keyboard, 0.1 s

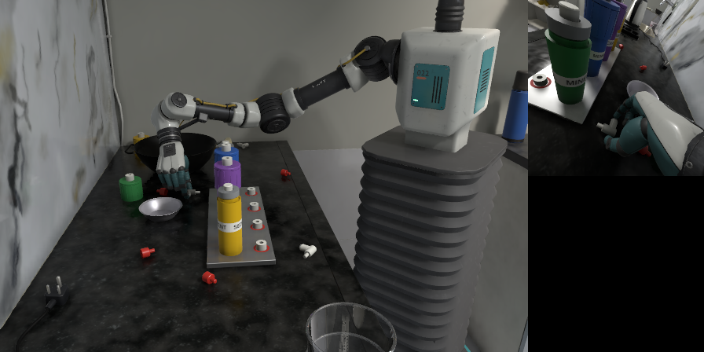R -211 486 1098, 24 97 1, 2 0 -100, 23, tips 15 20 124, 15 73 125, 7 43 74, -10 40 66, -21 39 60. Base. Camera 503, 0 37 93, 100 0 0

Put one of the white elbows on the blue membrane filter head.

> x6 thumb 0 2 0 index 0 -1 0
